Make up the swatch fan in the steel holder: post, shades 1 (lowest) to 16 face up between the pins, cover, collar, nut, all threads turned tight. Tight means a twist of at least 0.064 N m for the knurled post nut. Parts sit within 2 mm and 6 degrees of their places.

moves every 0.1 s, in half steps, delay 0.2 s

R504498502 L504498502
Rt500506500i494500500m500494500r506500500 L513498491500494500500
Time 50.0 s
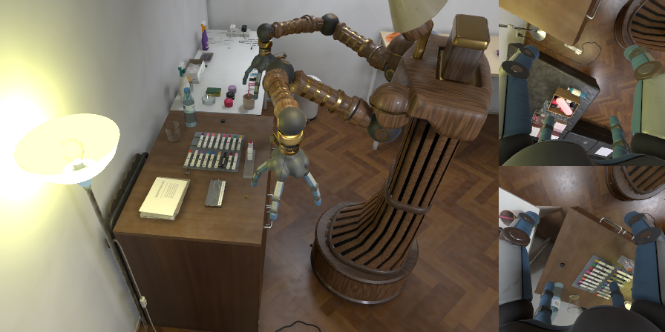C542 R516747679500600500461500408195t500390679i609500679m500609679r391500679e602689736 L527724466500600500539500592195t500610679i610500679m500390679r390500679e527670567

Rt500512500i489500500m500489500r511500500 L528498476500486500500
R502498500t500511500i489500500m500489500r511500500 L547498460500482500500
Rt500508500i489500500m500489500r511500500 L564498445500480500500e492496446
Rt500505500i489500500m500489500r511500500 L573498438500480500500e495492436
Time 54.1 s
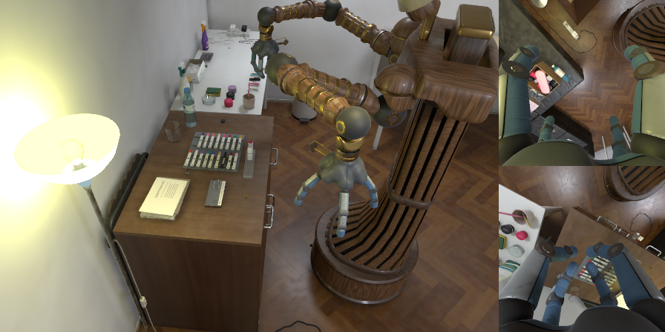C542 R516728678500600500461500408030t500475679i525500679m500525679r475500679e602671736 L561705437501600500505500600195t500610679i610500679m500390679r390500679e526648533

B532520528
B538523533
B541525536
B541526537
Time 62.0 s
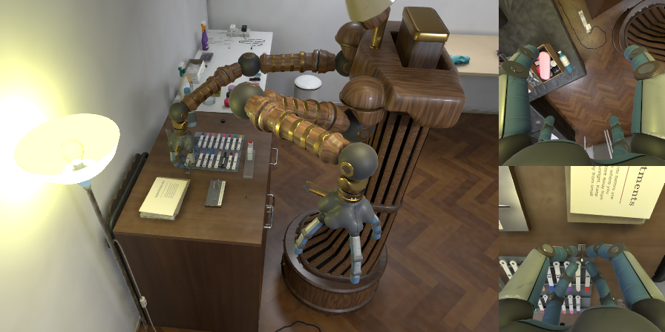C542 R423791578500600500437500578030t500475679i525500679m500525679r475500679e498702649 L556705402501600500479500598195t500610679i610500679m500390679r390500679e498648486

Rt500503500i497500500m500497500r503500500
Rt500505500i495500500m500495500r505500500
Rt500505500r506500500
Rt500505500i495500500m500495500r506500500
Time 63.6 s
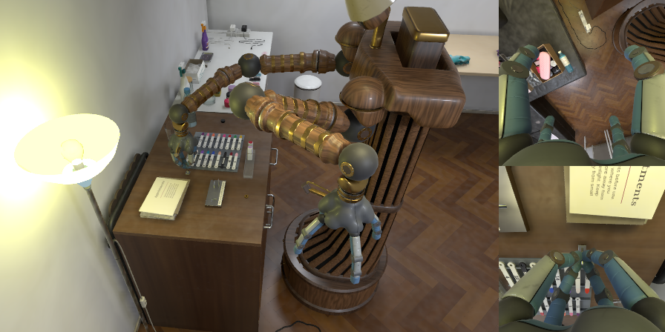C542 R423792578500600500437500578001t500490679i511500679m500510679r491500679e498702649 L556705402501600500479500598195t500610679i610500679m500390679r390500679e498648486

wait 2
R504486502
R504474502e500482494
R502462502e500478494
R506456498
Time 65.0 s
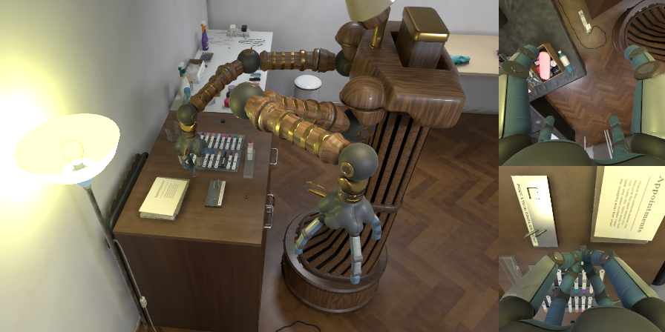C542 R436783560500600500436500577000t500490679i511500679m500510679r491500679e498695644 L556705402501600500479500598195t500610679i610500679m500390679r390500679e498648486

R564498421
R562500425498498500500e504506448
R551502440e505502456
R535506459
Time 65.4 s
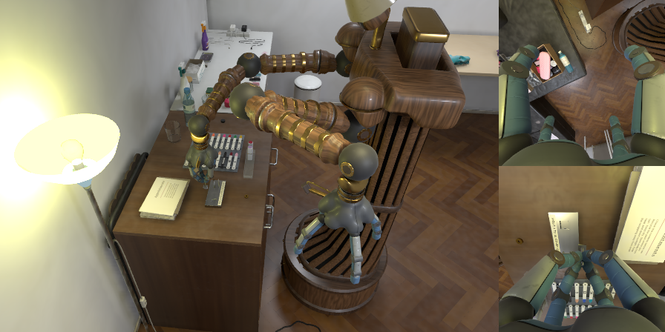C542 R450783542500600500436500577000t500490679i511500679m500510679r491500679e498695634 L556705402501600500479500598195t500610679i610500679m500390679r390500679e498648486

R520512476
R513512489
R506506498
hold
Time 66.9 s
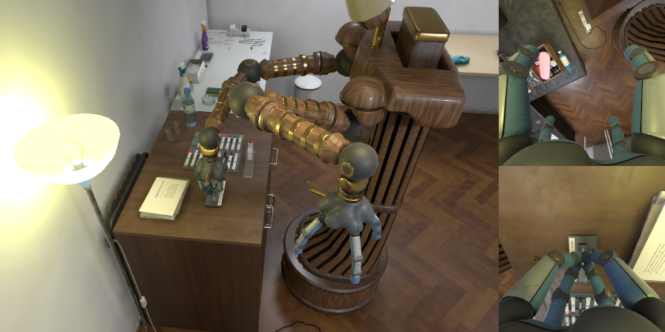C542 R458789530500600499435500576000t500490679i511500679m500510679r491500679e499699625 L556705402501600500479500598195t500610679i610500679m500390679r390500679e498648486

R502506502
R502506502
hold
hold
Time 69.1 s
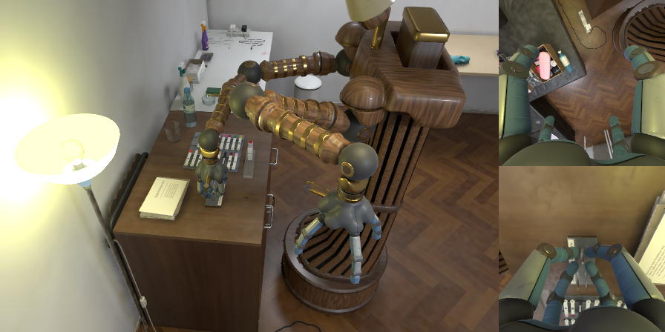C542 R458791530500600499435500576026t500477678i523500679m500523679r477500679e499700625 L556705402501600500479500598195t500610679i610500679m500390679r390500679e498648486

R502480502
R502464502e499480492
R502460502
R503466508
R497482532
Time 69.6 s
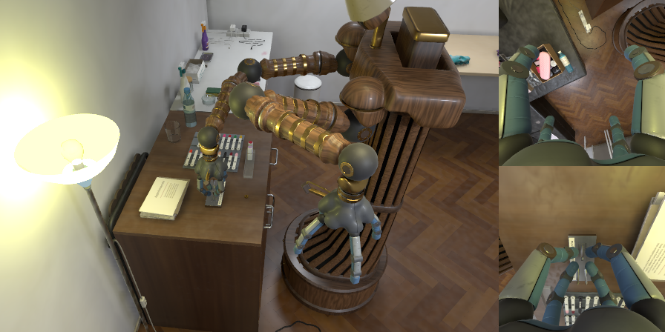C542 R458786530499600499435500576026t500477678i523500679m500523679r477500679e499697626 L556705402501600500479500598195t500610679i610500679m500390679r390500679e498648486

R489494559
R482502582e493500563
R481502594e498494572
R482502598500502500500e500496574
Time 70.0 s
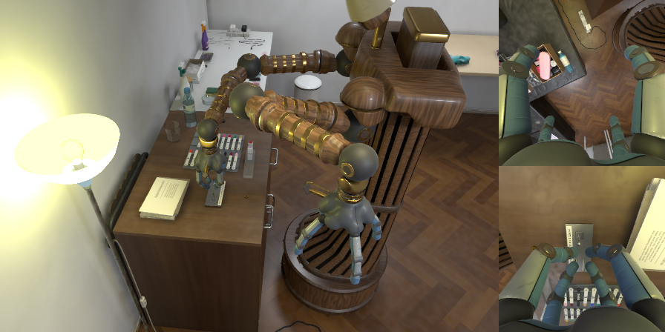C542 R457783539499600499435500576026t500477678i523500679m500523679r477500679e498695632 L556705402501600500479500598195t500610679i610500679m500390679r390500679e498648486

R481504596e501504570
R477504594e505506564
R471502593e507502560
R463504591502502498500e508506552
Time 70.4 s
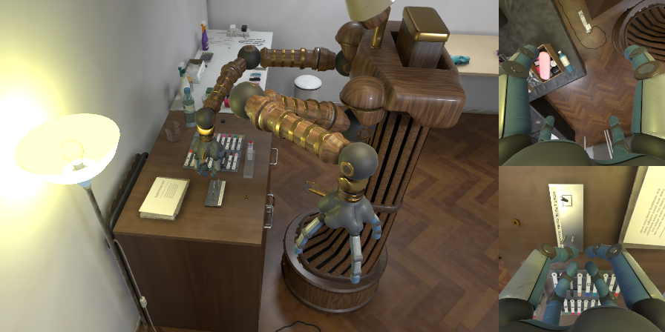C542 R452784560499600499436500577026t500477678i523500679m500523679r477500679e498693651 L556705402501600500479500598195t500610679i610500679m500390679r390500679e498648486

R455502588e507506540
R450502582
R448504580
R448506582
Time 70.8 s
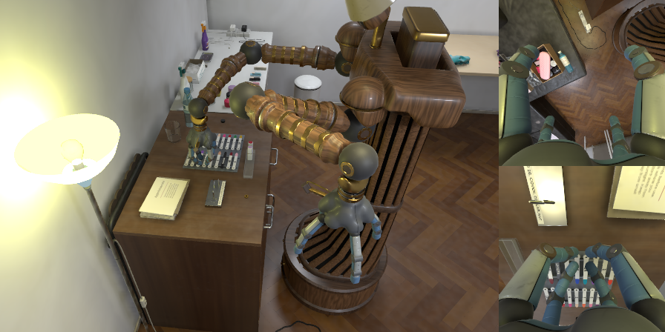C542 R443785580500600500436500577026t500477678i523500679m500523679r477500679e500694664 L556705402501600500479500598195t500610679i610500679m500390679r390500679e498648486

R450510578500502502500e503510518
R461518561
R475526540
R490528523
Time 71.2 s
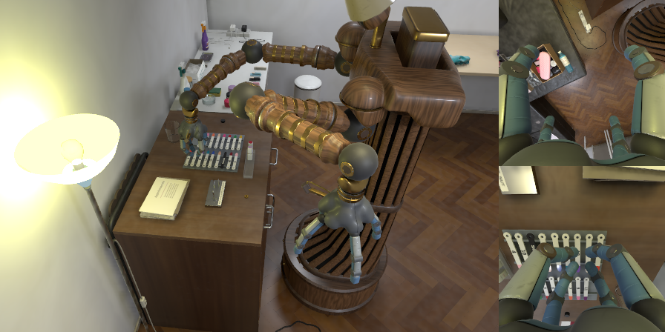C542 R431787597500600500437501578026t500477678i523500679m500523679r477500679e502696671 L556705402501600500479500598195t500610679i610500679m500390679r390500679e498648486

R497522510
R500510504
hold
hold
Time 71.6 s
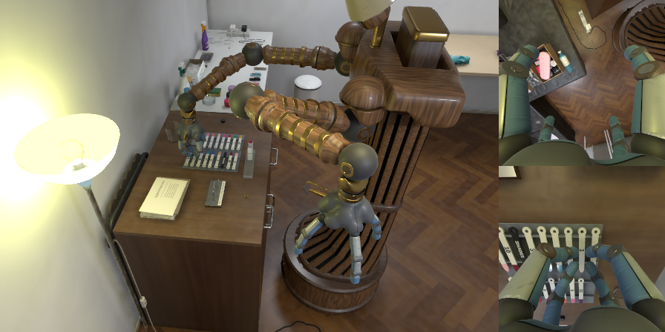C542 R428793601500600500437500578026t500477678i523500679m500523679r477500679e503700672 L556705402501600500479500598195t500610679i610500679m500390679r390500679e498648486

hold
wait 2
R502516500500502500500
R502530500502504500500
R504528500
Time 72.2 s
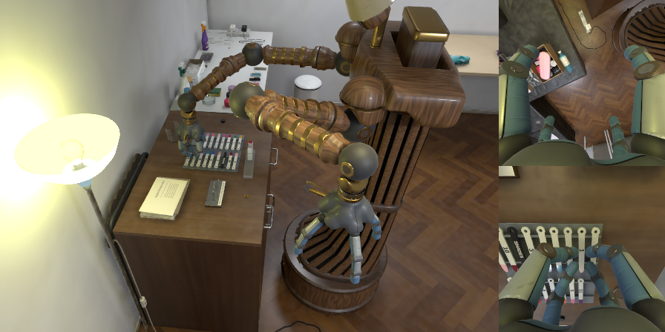C542 R428794601500600500437500578026t500477678i523500679m500523679r477500679e503701672 L556705402501600500479500598195t500610679i610500679m500390679r390500679e498648486

R504516500500500500500
R502512502e497506488
R502512502
hold
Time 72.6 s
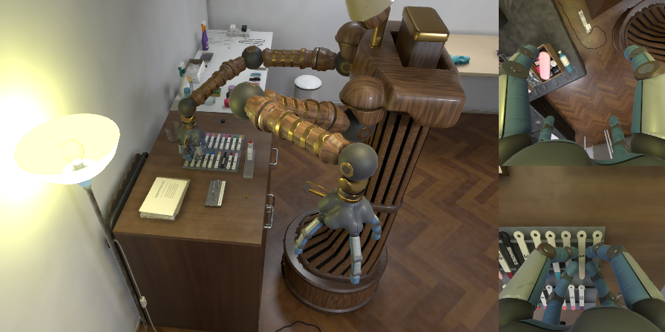C542 R428799601500600501438500579026t500477678i523500679m500523679r477500679e502703670 L556705402501600500479500598195t500610679i610500679m500390679r390500679e498648486

hold
R502498502t500502500i497500500m500498500r502500500
Rt500504500i495500500m500495500r504500500
Rt500504500i495500500r505500500
Rt500499500i500500499m500495500r505500500
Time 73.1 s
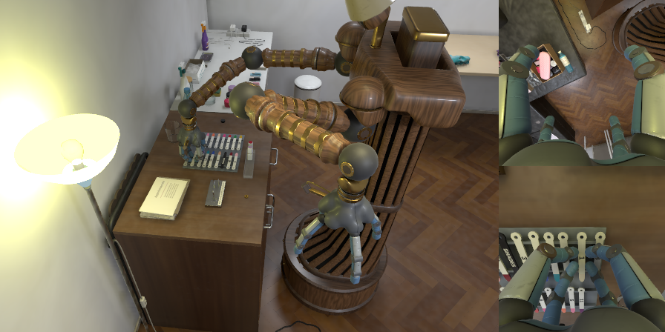C542 R428801601500600501438500579024t500478679i522500679m500522679r478500679e502703670 L556705402501600500479500598195t500610679i610500679m500390679r390500679e498648486

Rt500502499i495500498m500497498r503500498
Rt500505497i491500495m500493495r507501495
Rm499494496r506501496
Ri494499497m499496498r504501498
Ri495499498m499496498r504501498
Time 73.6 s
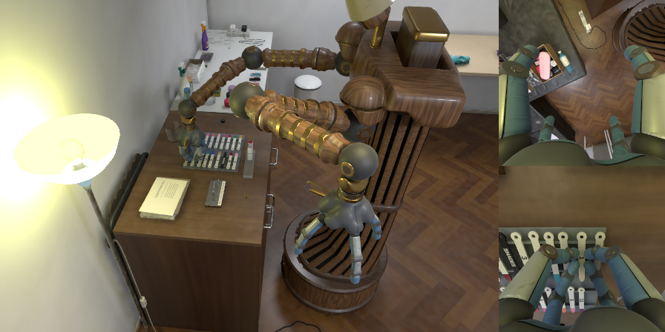C542 R428800601500600500438500579015t500482677i516501677m501517677r483499677e502703670 L556705402501600500479500598195t500610679i610500679m500390679r390500679e498648486

Rt500503499i495499498m499495498r505501498
hold
R504500502
R504490502
R502476502t500502499i495499497r505501497
R502454502
R504438500
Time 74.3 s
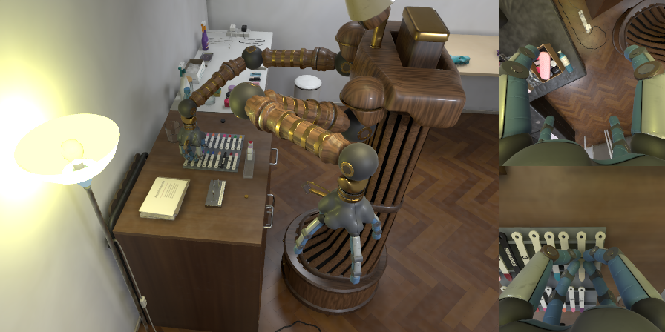C542 R429800601500600501438500579012t500484677i515501677m501516677r484499677e502703670 L556705402501600500479500598195t500610679i610500679m500390679r390500679e498648486

R507430491e498464496 Le496506504
R514430479498500498500e495464488
R528442454e492472475
R541462431e491484465
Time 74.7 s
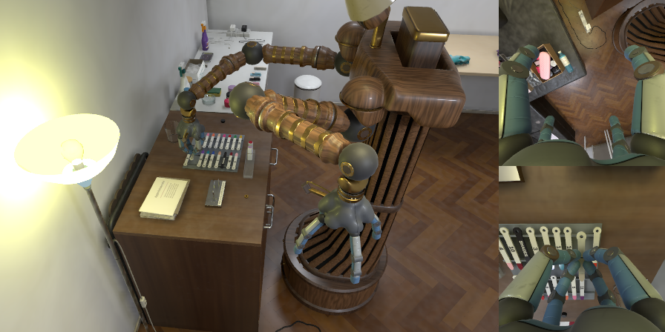C542 R429788600500600500438500579012t500484677i515501677m501515677r484498677e502697672 L556705402501600500479500598195t500610679i610500679m500390679r390500679e498648486

R550484418500498498500e488494453
R550494416
R550498416
R552498416498498498500
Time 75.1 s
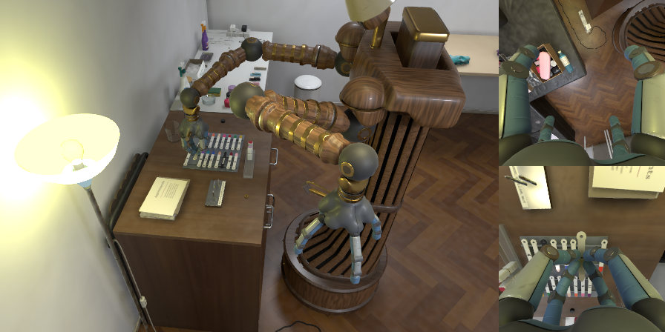C542 R437779586501600500438501578012t500484677i515501677m501515677r484498677e501691666 L556705402501600500479500598195t500610679i610500679m500390679r390500679e498648486

R552498416e491500442
R552498416
R551498414498498500500
R548500418
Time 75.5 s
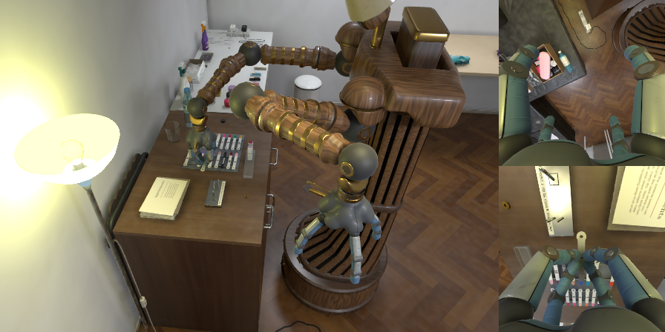C542 R447779566502600499437502578012t500484677i515501677m501515677r484498677e499691656 L556705402501600500479500598195t500610679i610500679m500390679r390500679e498648486

R539502437498498498500
R529504458e499508462
R518506475e500506474
R511506485498500500500e501504484
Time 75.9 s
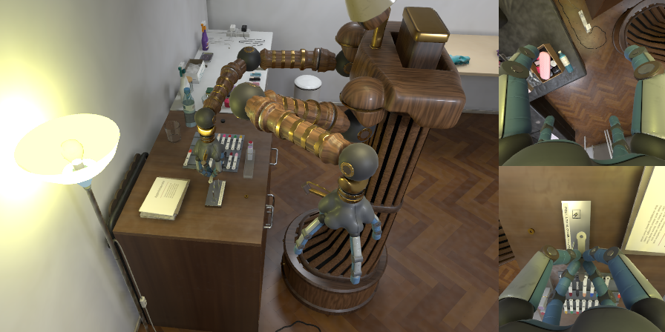C542 R457780549502600499436503577012t500484677i515501677m501515677r484498677e498693644 L556705402501600500479500598195t500610679i610500679m500390679r390500679e498648486

R508504495e499506488
R504500500
hold
hold
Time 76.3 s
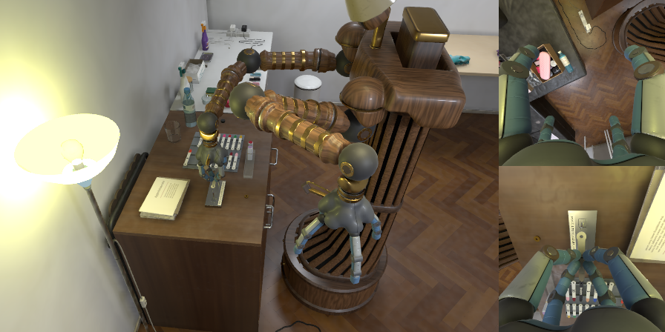C542 R459781544503600498436503577012t500484677i515501677m501515677r484498677e498693641 L556705402501600500479500598195t500610679i610500679m500390679r390500679e498648486

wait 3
R501504492502500502500
R501510484504500502500
R501512488
R502510496
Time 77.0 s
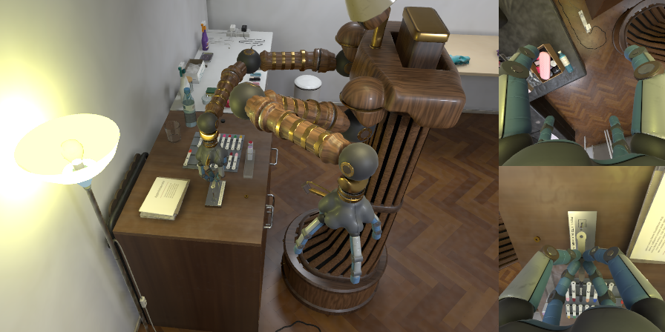C542 R459782544502600498436503577012t500484677i515501677m501515677r484498677e498693640 L556705402501600500479500598195t500610679i610500679m500390679r390500679e498648486

R502510504
R502512504
R502514502
R502516502
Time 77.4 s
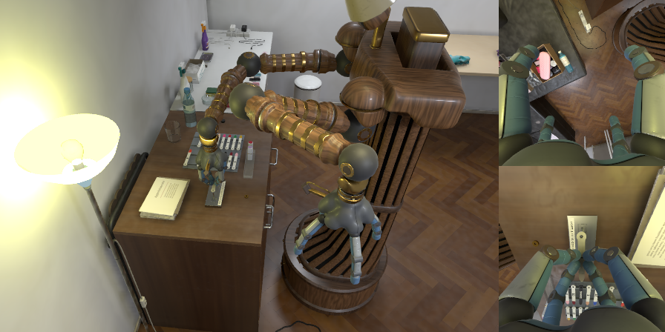C542 R459785542502600500436502577012t500484677i515501677m501515677r484498677e498695637 L556705402501600500479500598195t500610679i610500679m500390679r390500679e498648486

R502526502
R502536502e501520488
R504542502
R502540502
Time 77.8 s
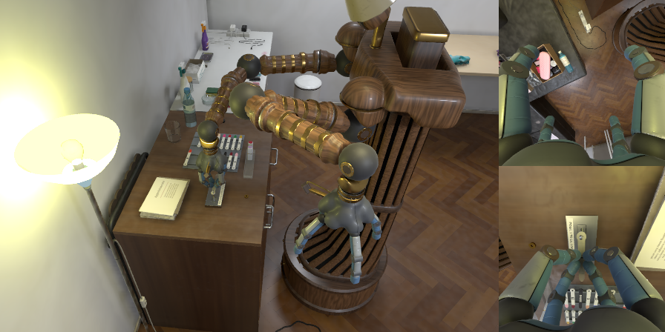C542 R459789542502600500436502577012t500484677i515501677m501515677r484498677e498698636 L556705402501600500479500598195t500610679i610500679m500390679r390500679e498648486

R502534502
R502522502
R504510502t500499500i499499499m499499499r501502499
Rt500493501i506499501m499506501r494502501
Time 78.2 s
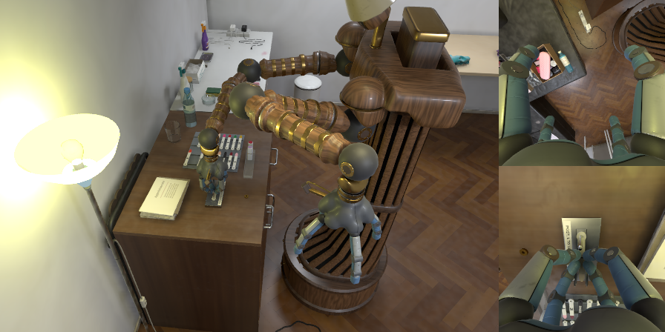C542 R459798542502600500436502577012t500484677i515501677m501515677r484498677e498703635 L556705402501600500479500598195t500610679i610500679m500390679r390500679e498648486

Rt500489502i512499502m499511502r490502502
Rt500490502i512499502m499512502r489501502
Rt500495501r493500501
Ri506499502m500506502r497500501
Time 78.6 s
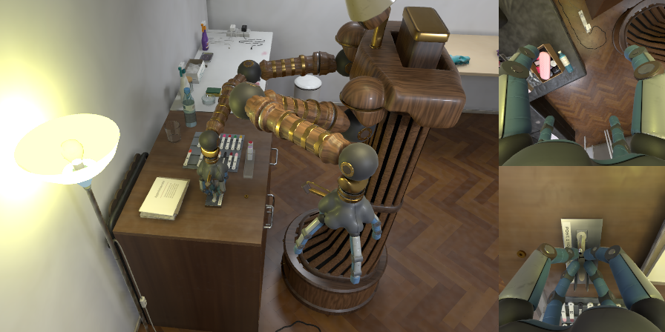C542 R459800542502600500436502577027t500476678i522500678m500522677r477500678e498704635 L556705402501600500479500598195t500610679i610500679m500390679r390500679e498648486

hold
hold
R500482502
R500462502i504500501m500503501e498480494
R502436502i500501500m499500500e498460498
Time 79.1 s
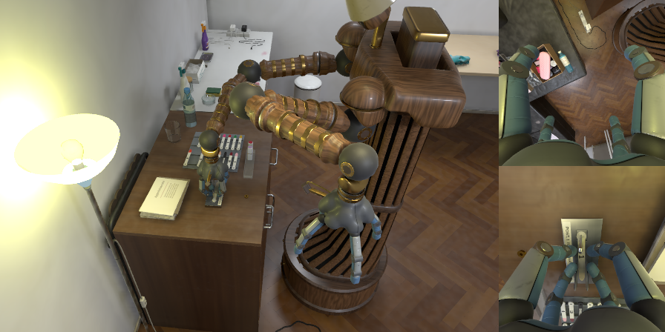C542 R459800542502600500436502577035t500473679i527500678m500527678r473500679e498704635 L556705402501600500479500598195t500610679i610500679m500390679r390500679e498648486

R504418504i498500499m500499499
R502420520m500498499
R501442540t500502501i496500500m500496500r504500500
R497464568t500505500i495500500m500495500r505500500e500480556
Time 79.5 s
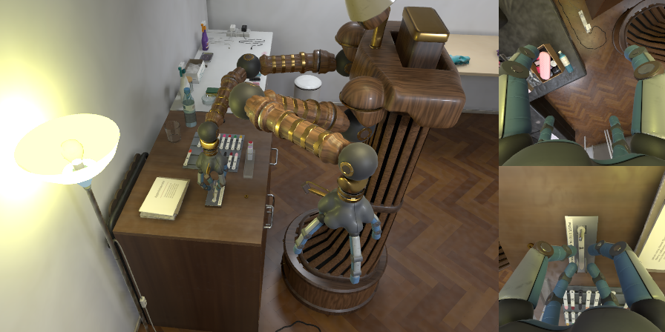C542 R459787542502600499436502577037t500473679i529500679m500529679r473500679e498696637 L556705402501600500479500598195t500610679i610500679m500390679r390500679e498648486

R497482592500500500500i495500500m500495500e504486578
R496492605t500503498i496500498m500496498r505500498e509488588
R496498605500502500500t500506497i492500496m500492496r509500495e513492585
R496498603t500501500i498500499m500498499r503500499
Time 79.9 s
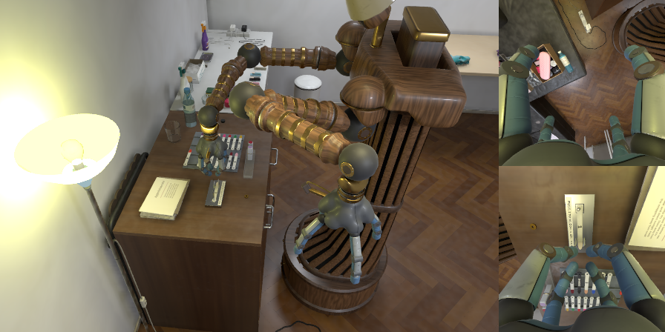C542 R458778559501600499436501577027t500477679i523500679m500523679r477500679e499689656 L556706402501600500479500598195t500610679i610500679m500390679r390500679e498648486

R498498602t500502500i496500499m500496499r504500499
R498498602t500503499i495500498m500495498r504500498e520500575
R496498603502500500500t500498501i503500502m500503502r496500502e524492572
R496498603e528492572
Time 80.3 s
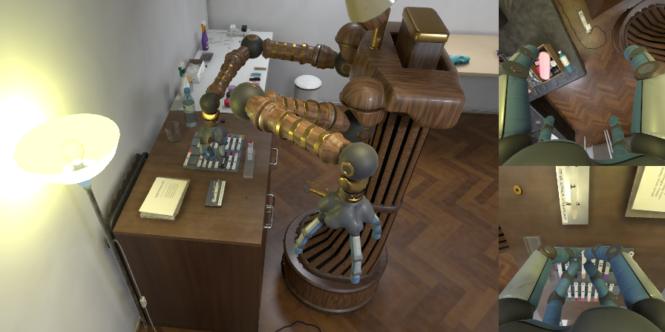C542 R457778578501600499436501577020t500480678i519500677m500519677r482500677e502689671 L556705402501600500479500598195t500610679i610500679m500390679r390500679e498649486

R498500602e530498570
R496500603e531502568
R496500603500502500500e535500567
R498500602e537496563
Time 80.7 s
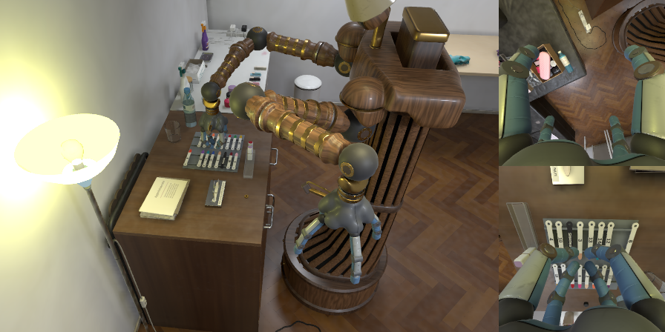C542 R456778601501600500436501577024t500478679i521500678m500521678r479500679e509687689 L556705402501600500479500598195t500610679i610500679m500390679r390500679e498648486

R498502600
R497522592
R498544578
R500554550e511526517
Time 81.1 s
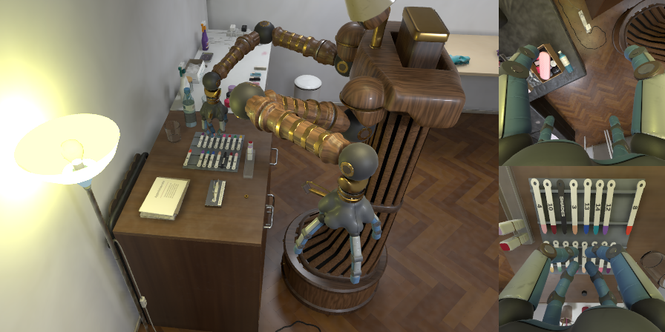C542 R455779623501600499437501578024t500478679i522500679m500522679r478500679e518686704 L556705402501600500479500598195t500610679i610500679m500390679r390500679e498648486

R500550522502500502500
R500538506
R502526502
R502514502
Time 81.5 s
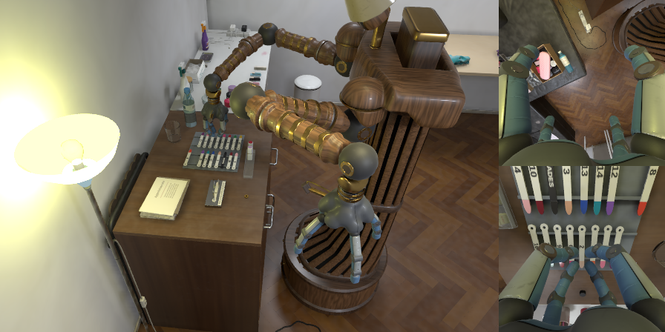C542 R455790635501600500437500578025t500478679i522500679m500522679r478500679e522693710 L556705402501600500479500598195t500610679i610500679m500390679r390500679e498649485

hold
hold
hold
R502498502
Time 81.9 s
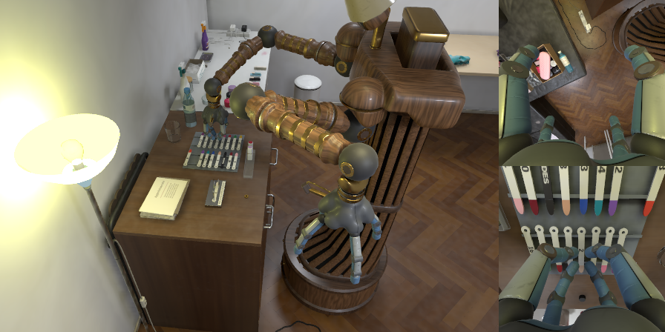C542 R455793635500600500437500578025t500478679i522500679m500522679r478500679e522694710 L556705402501600500479500598195t500610679i610500679m500390679r390500679e498649485

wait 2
R504514500500502500500
R504528498
R502526498498502502500
R502516502
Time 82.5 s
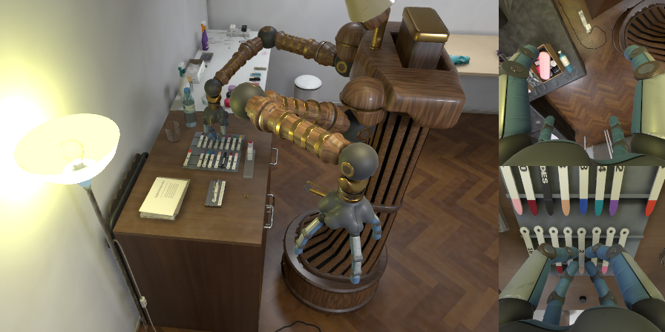C542 R455795635500600500438500578025t500478679i522500679m500522679r478500679e522695710 L556705402501600500479500598195t500610679i610500679m500390679r390500679e498649486

R504514504500500500500
R504512502
R502508500
hold
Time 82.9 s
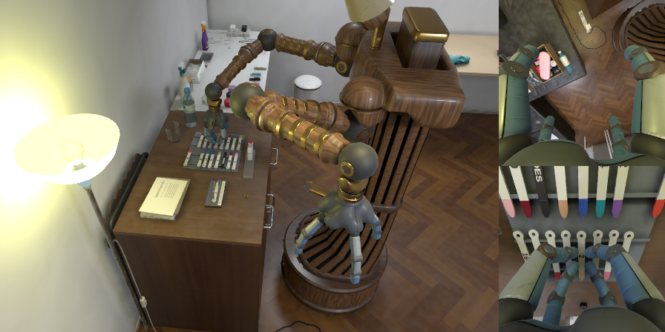C542 R455800635500600500438500579025t500478679i522500679m500522679r478500679e522698710 L556705402501600500479500598195t500610679i610500679m500390679r390500679e498649486

hold
Rt500502500i498500500m500498500r503500500
Rt500505500i495500500m500496500r505500500
Rm500495500r505500500
Rt500501499i498500499m500498499r503500498
Rt500503497i494500496m500494496r507500495
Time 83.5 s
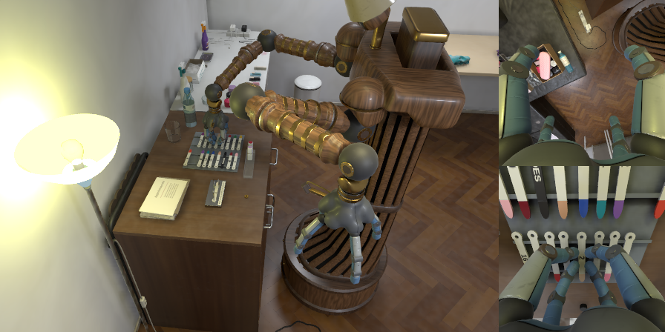C542 R455800635500600500438500579022t500479679i521500679m500521679r480500679e522699709 L556705402501600500479500598195t500610679i610500679m500390679r390500679e498649486

Rt500504497i493500495m500493495r508500495
Rt500503498i495499497m499496497r504501498
Rm499497498r504501498
Ri498499499m499498499r503501499
Ri497499499m499497499
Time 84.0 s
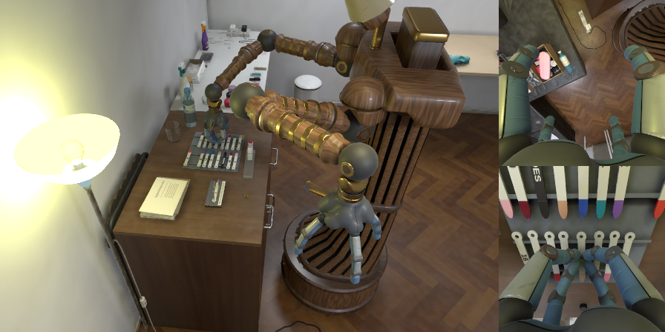C542 R455800635500600500438500579014t500483677i516501677m501517677r484499677e522699709 L556705402501600500479500598195t500610679i610500679m500390679r390500679e498649486

Rt500501499i496499498m499496498r504501498
R502498502t500502500i495499498m499495498r505501498
R502488502t500502500e496490494
R504474502t500501500i497499498m499497498r504501498
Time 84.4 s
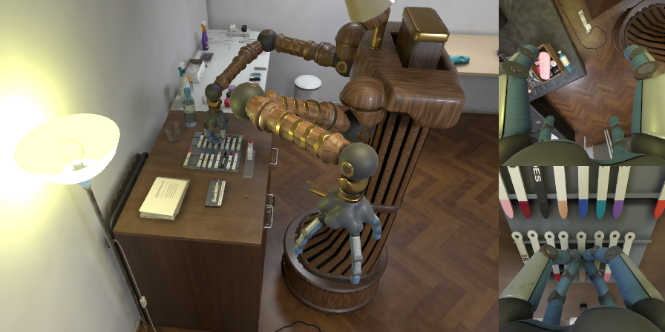C542 R455800635500600500438500579013t500484676i516501677m501517677r484499677e522699709 L556705402501600500479500598195t500610679i610500679m500390679r390500679e498649486

R504456502t500499500i498500499m499498499r502502499
R504442500
R501428490e498462496
R502428472t500501500r503502499e489460483
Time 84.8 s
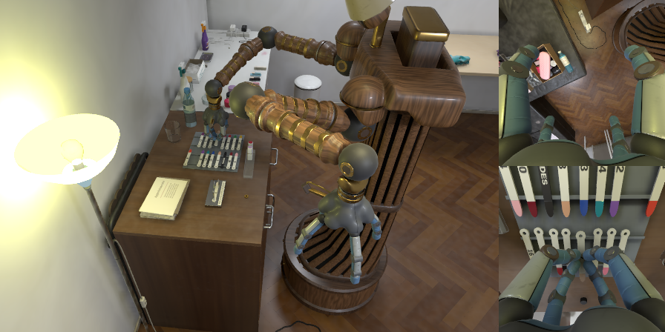C542 R455794635500600500438500579013t500483677i516501677m501516676r485498677e522695710 L556706402501600500479500598195t500610679i610500679m500390679r390500679e498648485

R505444441e475474464
R507466415500498498500i498499499r503502498e462490445
R506484401e455500431
R508496397e456504427
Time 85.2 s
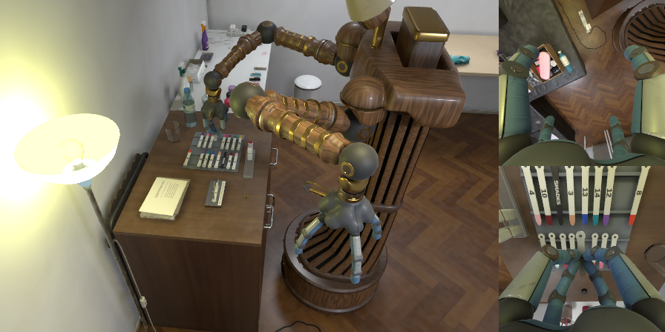C542 R455780625500600500438500578013t500483677i516501677m501516676r485498677e520688707 L556705402501600500479500598195t500610679i610500679m500390679r390500679e498649485

R510500397498500500500e460510429
R508498399e462508425
R508498399498498500500e464510421
R508498399e468514420
